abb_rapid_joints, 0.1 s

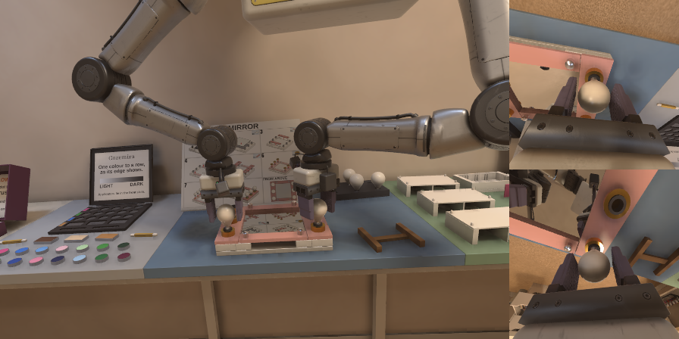R joints -22 10 -69 107 -17 -90 25, 23 34 90, 0 0 -100, 69 -72 0, 54. L joints -7 57 -91 124 -8 -66 -77, -13 247 89, 0 -1 -100, -16 99 0, 54. Torso joints 647. Base. Camera -656 9 361, 94 23 -24, 22 -97 -8
T_ROB_R: MoveAbsJ [-21.6,10.2,-69.3,107.2,-16.7,-89.9,24.9], vmax, fine, tool0;
T_ROB_R: g_MoveTo 53.5;
T_ROB_L: MoveAbsJ [-6.8,57.5,-91.3,123.9,-8.5,-66.4,-76.8], vmax, fine, tool0;
T_ROB_L: g_MoveTo 53.5;
Set_torso [647.0];
Set_base [0.0,0.0,0.0];

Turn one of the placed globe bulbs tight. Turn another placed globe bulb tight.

T_ROB_R: MoveAbsJ [-14.1,12.4,-77.4,107.2,-11.2,-92.0,5.2], vmax, fine, tool0;
T_ROB_L: MoveAbsJ [-13.5,57.1,-83.2,123.7,-8.6,-65.9,-53.1], vmax, fine, tool0;
Set_base [0.1,0.2,0.0];
